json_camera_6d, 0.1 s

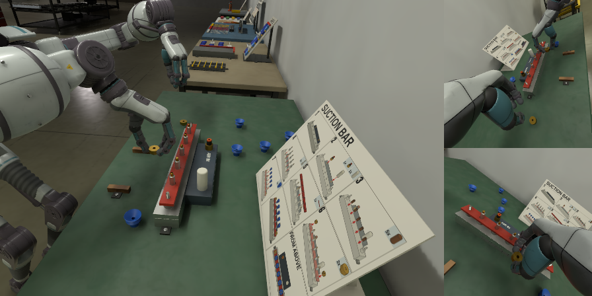R -188 -3 689, -6 84 54, 100 4 5, 21, tips 22 35 153, 34 76 155, 9 77 155. L -177 -254 950, -5 83 55, -66 -44 61, 18, tips 21 -39 153, 34 -77 155, 9 -77 154. Base. Camera 497, 5 -84 -54
{"right": {"position": [-0.188, -0.003, 0.689], "rotation": [-0.019, -0.541, 0.841, 0.998, 0.037, 0.046], "gripper": 0.021, "thumb": [0.022, 0.035, 0.153], "index": [0.034, 0.076, 0.155], "middle": [0.009, 0.077, 0.155]}, "left": {"position": [-0.177, -0.254, 0.950], "rotation": [-0.750, 0.332, -0.572, -0.659, -0.441, 0.609], "gripper": 0.018, "thumb": [0.021, -0.039, 0.153], "index": [0.034, -0.077, 0.155], "middle": [0.009, -0.077, 0.154]}, "base": [0.000, 0.000, 0.000]}

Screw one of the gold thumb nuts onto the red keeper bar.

{"right": {"position": [-0.167, 0.004, 0.640], "rotation": [-0.046, -0.542, 0.839, 0.997, 0.022, 0.069], "gripper": 0.006, "thumb": [0.022, 0.046, 0.150], "index": [0.033, 0.071, 0.153], "middle": [0.008, 0.071, 0.152]}, "left": {"position": [-0.176, -0.254, 0.950], "rotation": [-0.750, 0.333, -0.571, -0.659, -0.441, 0.609], "gripper": 0.019, "thumb": [0.021, -0.038, 0.153], "index": [0.033, -0.077, 0.155], "middle": [0.009, -0.077, 0.154]}, "base": [0.000, 0.000, 0.000]}
